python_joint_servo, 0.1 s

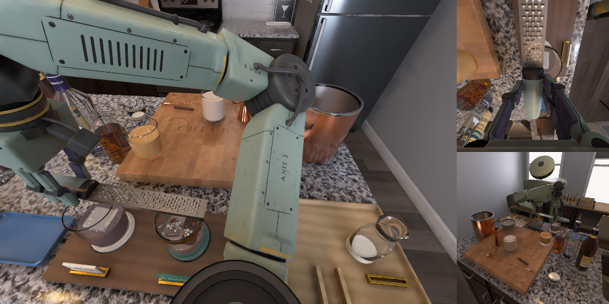R joints 14 113 -51 120 125 -99 34, 398 294 165, 1 19 -98, -100 8 0, 35. Torso joints 610. Base. Head 5 45. Camera 237 7 428, 71 6 -71, 9 -100 0
arm.servo_j([0.250, 1.971, -0.890, 2.103, 2.184, -1.724, 0.594])
arm.gripper.move(0.035)
torso.move(0.610)
base.move(0.000, 0.000, 0.000)
head.move(0.088, 0.784)

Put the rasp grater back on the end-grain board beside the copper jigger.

arm.servo_j([0.327, 1.988, -0.918, 2.031, 2.152, -1.746, 0.642])
arm.gripper.move(0.024)
